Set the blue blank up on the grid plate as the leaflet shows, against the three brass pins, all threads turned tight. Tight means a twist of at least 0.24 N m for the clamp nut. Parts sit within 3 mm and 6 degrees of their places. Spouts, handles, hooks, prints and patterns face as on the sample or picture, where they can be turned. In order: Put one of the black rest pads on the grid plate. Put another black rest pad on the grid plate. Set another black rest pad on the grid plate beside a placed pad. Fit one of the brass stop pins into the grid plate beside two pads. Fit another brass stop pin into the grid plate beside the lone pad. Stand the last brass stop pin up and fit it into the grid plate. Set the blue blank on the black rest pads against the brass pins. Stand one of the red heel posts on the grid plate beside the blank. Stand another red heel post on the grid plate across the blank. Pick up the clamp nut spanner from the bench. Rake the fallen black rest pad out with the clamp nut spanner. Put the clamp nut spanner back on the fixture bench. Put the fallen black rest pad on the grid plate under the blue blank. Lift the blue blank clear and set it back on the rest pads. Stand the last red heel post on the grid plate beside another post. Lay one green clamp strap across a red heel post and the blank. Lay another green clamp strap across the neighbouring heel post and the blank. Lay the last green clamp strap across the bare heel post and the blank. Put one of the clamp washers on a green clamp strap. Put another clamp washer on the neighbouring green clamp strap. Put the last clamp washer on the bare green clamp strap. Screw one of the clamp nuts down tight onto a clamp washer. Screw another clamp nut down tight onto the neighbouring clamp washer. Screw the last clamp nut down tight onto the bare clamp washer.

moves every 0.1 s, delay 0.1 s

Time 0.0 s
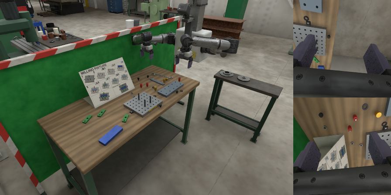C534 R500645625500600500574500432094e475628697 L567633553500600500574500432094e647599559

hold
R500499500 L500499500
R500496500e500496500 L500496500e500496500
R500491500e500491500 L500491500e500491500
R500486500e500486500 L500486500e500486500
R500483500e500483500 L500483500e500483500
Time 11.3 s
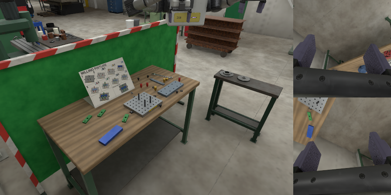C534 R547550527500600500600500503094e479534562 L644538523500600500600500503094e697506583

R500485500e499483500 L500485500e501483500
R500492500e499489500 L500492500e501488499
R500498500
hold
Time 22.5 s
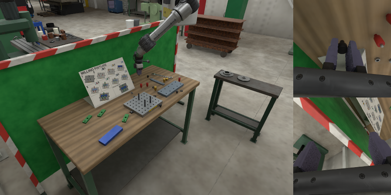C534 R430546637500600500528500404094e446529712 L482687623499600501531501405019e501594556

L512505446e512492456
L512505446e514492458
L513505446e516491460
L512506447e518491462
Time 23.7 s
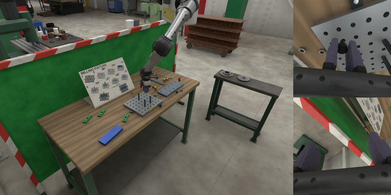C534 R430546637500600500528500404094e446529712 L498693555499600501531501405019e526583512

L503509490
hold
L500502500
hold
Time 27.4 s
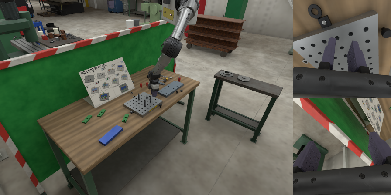C534 R430546637500600500528500404094e446529712 L517694549499600501530501405027e540583504

L509498500e506498497
L503500500
hold
hold
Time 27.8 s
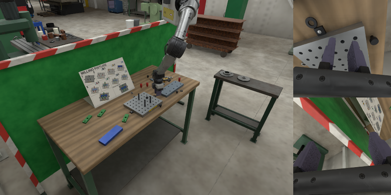C534 R430546637500600500528500404094e446529712 L521694549499600501530501405027e541582504

B500500501
B500500510
B500500524
B500500534
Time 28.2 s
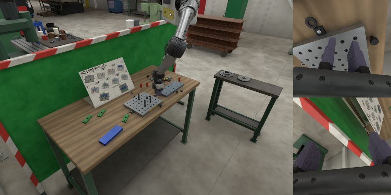C534 R430546635500600500530500405094e444529708 L522694548499600501532501405027e546582503

B500500530
B500500515
hold
hold
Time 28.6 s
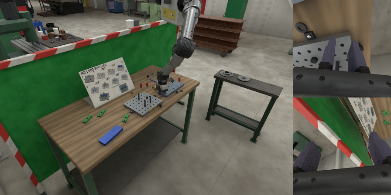C534 R431546625500600500537500407094e440529701 L529694545499600501539501408027e553582502

hold
hold
L500494501
L499489504500500500508
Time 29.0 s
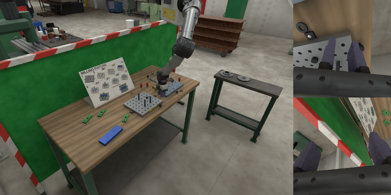C534 R431546626500600500537500407094e440529702 L529694545499600501538501408027e553582502

L496489513
L494493526500501500500
L491498539e483514515
L488502548500501500500e477520522
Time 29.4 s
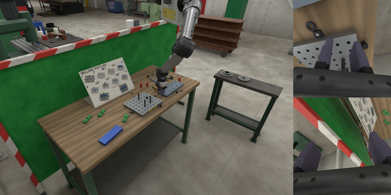C534 R431546626500600500537500407094e440529702 L527690553499600501538501407035e550584505

L486504552500501500500e475523527
L488504553500501500500e476524530
L488504552500501500500e477523532
L487504552500501500500e477522535
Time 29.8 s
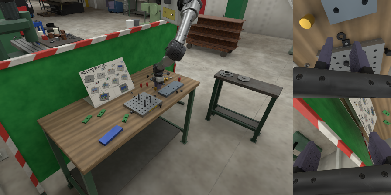C534 R431546626500600500537500407094e440529702 L521691576499600500536501407035e539594517

L487504553500501500500e478521537
L487504552500501500500e479520539
L488504552500502500500e481518541
L487503552e482516543
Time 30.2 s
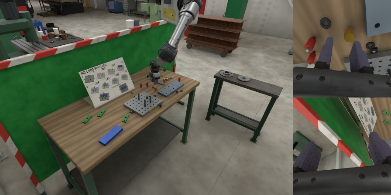C534 R431546626500600500537500407094e440529702 L516693598500600500535500406035e530603534

L487503553500501500500e484515545
L487504552e485513547
L487504552500501500500e487511548
L487504552500502500500e490509549
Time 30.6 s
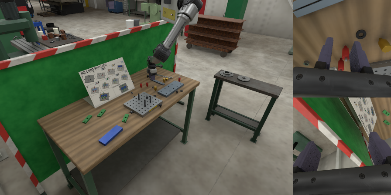C534 R431546626500600500537500407094e440529702 L510695621500600500533500406035e524608554

L487504553e492507551
L488503551500501500500e494505551
L489503544500501500500e497503546
L492504535e499501539
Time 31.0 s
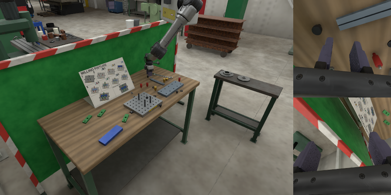C534 R431546626500600500537500407094e440529702 L504696644500600500531500405035e521611576

L495507521
L498509510
L499507502
hold
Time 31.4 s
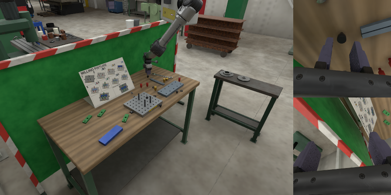C534 R431546626500600500537500407094e440529702 L503700652500600500531500405035e522611585

hold
hold
L500503500500501500500
L500506500
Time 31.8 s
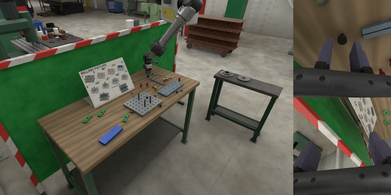C534 R431546626500600500537500407094e440529702 L502700652500600500530500405035e522611585

L501511500
L500514500
L500512500
L500508500
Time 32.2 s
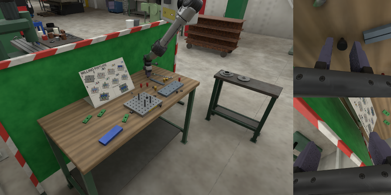C534 R431546626500600500537500407094e440529702 L503705652500600500530500405035e524613588

L500504499
hold
hold
L500500500500500500465
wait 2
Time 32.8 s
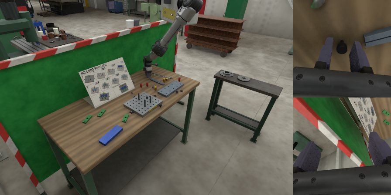C534 R431546626500600500537500407094e440529702 L503706652500600500530500405035e525613589

hold
hold
hold
hold
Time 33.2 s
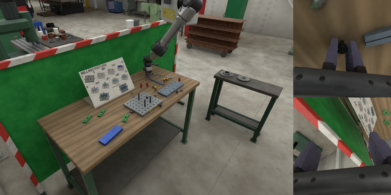C534 R431546626500600500537500407094e440529702 L503706652500600500530500405019e525613589

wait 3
L500494500
L500486498
L498477490
L496471479e485490463
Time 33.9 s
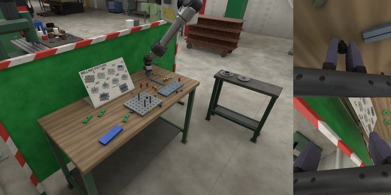C534 R431546626500600500537500407094e440529702 L502701650500600500530500405019e523612583

L494473465e485488453
L493480453e490487448
L493487447e496487448
L492491446e500486450
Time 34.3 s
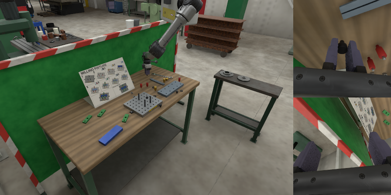C534 R431546626500600500537500407094e440529702 L500691632500600500530500405019e518607562

L492492446e502485453
L493492446e504484454
L493493446e505483456
L492493446e507482458
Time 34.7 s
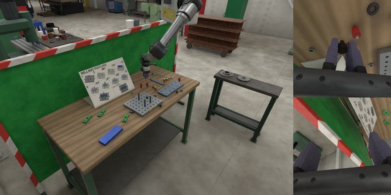C534 R431546626500600500537500407094e440529702 L496688608500600500530500405019e520600542

L492492446e508480461
L492492447e510479463
L492493447e511479466
L492493446e512479467
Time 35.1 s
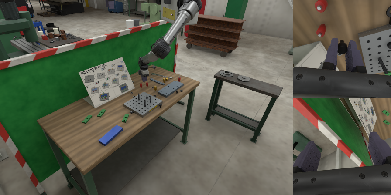C534 R431546626500600500537500407094e440529702 L493684585500600500530500405019e524591526

L492492446e512479469
L493492447e513479472
L492492447e513480475
L492492446e513480477
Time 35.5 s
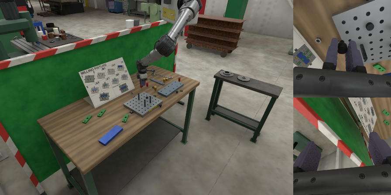C534 R431546626500600500537500407094e440529702 L490681562500600500530500405019e529582514

L492492446
L492493446
L492496447
L493501449
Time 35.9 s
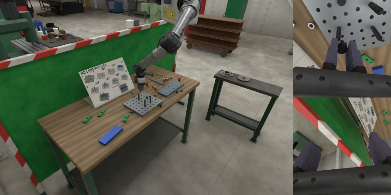C534 R431546626500600500537500407094e440529702 L486678538500600500530500405019e535575506

L494514457e502501499
L495528467e496512509
L497538479e494523517
L498540489e493528522
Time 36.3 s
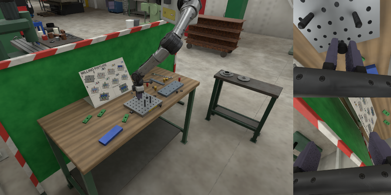C534 R431546626500600500537500407094e440529702 L484688523500600500530500405019e535580509

L499532496e495523520
L500520500e497515514
L500509500
L500503500
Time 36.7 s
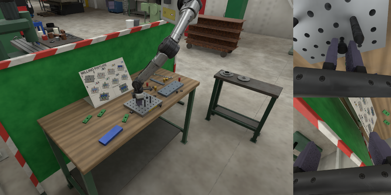C534 R431546626500600500537500407094e440529702 L484698522500600500530500405019e533587515

hold
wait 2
L500502501
L500504501
L500505500
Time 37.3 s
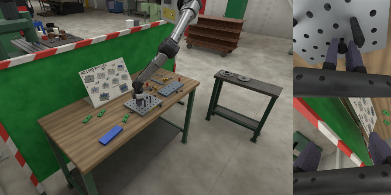C534 R431546626500600500537500407094e440529702 L484699522500600500530500405019e533588516

L500504500
L500504500
L500505500
L500505500
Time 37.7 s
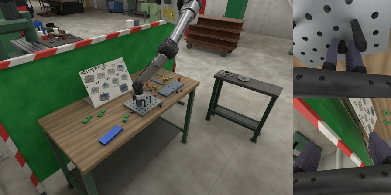C534 R431546626500600500537500407094e440529702 L484701522500600500530500405019e533590517

L500505500
L500505500
L500504500500500500510
L500502500500500500508
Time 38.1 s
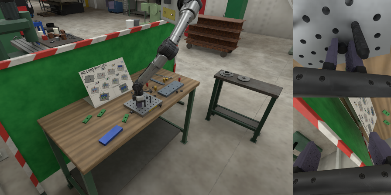C534 R431546626500600500537500407094e440529702 L484703522500600500530500405019e532591519

hold
L500501500
hold
hold
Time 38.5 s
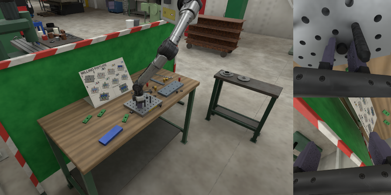C534 R431546626500600500537500407094e440529702 L484704522500600500530500405027e532592519

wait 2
L500494500
L500486500
L500473499
L501463500e505470473
